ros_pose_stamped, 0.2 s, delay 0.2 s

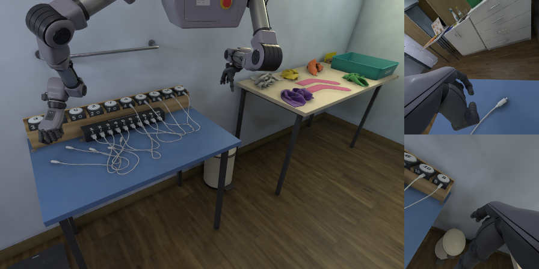R 190 -250 205, 0 0 -100, 100 0 0, 96, tips 15 -12 123, 26 105 124, 5 106 125, -16 106 122, -40 102 103. L 22 622 123, 3 -6 -100, 82 -56 6, 6, tips 16 -31 108, 22 -61 109, 5 -43 74, -11 -40 66, -27 -38 59. Base. Camera -948 399 695, 77 -34 -54, -38 -92 4
right_pose: {position: {x: 0.1900, y: -0.2503, z: 0.2048}, orientation: {x: 0.707, y: 0.707, z: 0.000, w: 0.000}}
right_gripper: {position: 0.0960}
right_thumb: {thumb_x: 0.0150, thumb_y: -0.0121, thumb_z: 0.1231}
right_index: {index_x: 0.0259, index_y: 0.1054, index_z: 0.1244}
right_middle: {middle_x: 0.0050, middle_y: 0.1063, middle_z: 0.1253}
right_ring: {ring_x: -0.0161, ring_y: 0.1062, ring_z: 0.1217}
right_little: {little_x: -0.0397, little_y: 0.1020, little_z: 0.1032}
left_pose: {position: {x: 0.0222, y: 0.6224, z: 0.1231}, orientation: {x: 0.884, y: 0.466, z: 0.001, w: 0.035}}
left_gripper: {position: 0.0057}
left_thumb: {thumb_x: 0.0160, thumb_y: -0.0314, thumb_z: 0.1082}
left_index: {index_x: 0.0222, index_y: -0.0611, index_z: 0.1090}
left_middle: {middle_x: 0.0050, middle_y: -0.0430, middle_z: 0.0737}
left_ring: {ring_x: -0.0113, ring_y: -0.0398, ring_z: 0.0659}
left_little: {little_x: -0.0270, little_y: -0.0375, little_z: 0.0594}
base: {forward: 0.0000, left: 0.0000, turn_left: 0.000}

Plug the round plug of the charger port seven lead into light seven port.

right_pose: {position: {x: 0.1901, y: -0.2502, z: 0.2048}, orientation: {x: 0.707, y: 0.707, z: 0.000, w: 0.000}}
left_pose: {position: {x: 0.0539, y: 0.5315, z: 0.1146}, orientation: {x: 0.935, y: 0.353, z: -0.002, w: 0.042}}
left_gripper: {position: 0.0061}
left_thumb: {thumb_x: 0.0158, thumb_y: -0.0313, thumb_z: 0.1084}
left_index: {index_x: 0.0221, index_y: -0.0616, index_z: 0.1091}
left_middle: {middle_x: 0.0050, middle_y: -0.0430, middle_z: 0.0747}
left_ring: {ring_x: -0.0113, ring_y: -0.0408, ring_z: 0.0659}
left_little: {little_x: -0.0270, little_y: -0.0375, little_z: 0.0604}
base: {forward: -0.0001, left: -0.0002, turn_left: 0.000}
